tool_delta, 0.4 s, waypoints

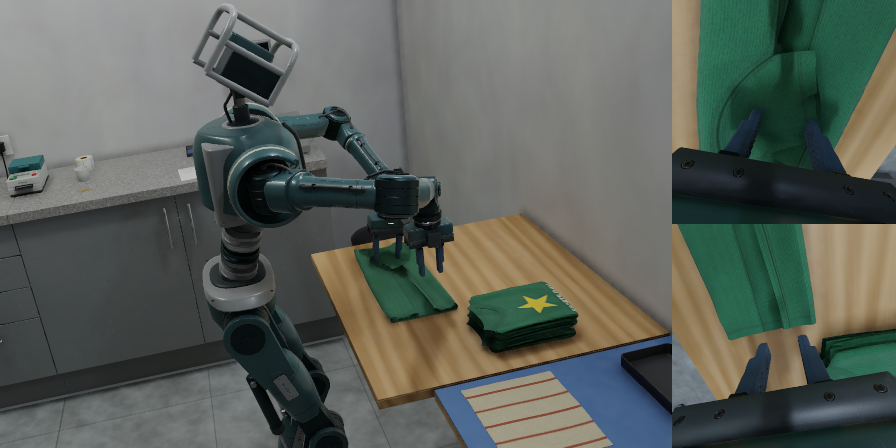R 139 849 1642, 0 100 0, 98 0 22, 35. L 42 946 1940, -12 99 -3, -97 -12 -21, 53. Base. Camera 970, -4 39 92, 99 11 0

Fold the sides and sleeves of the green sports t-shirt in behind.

R500500500 L500506500499500500512 B500500500
